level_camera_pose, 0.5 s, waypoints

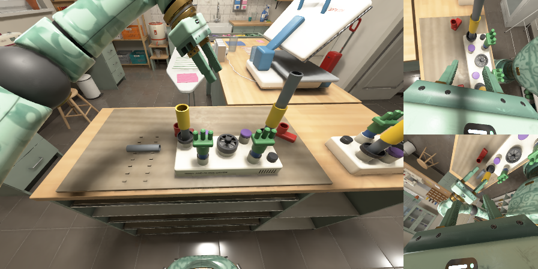R 120 -23 367, -68 73 5, 54 55 -64, 55. L 32 141 360, 57 81 -16, -31 3 -95, 57. Base. Camera 429, 0 72 69, 100 0 0
R530494342432573505554555436055 L508535340557581484469503405057 B500500500

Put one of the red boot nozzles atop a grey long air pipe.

R522490346424565501549558435055 L480558347519598493459502409057
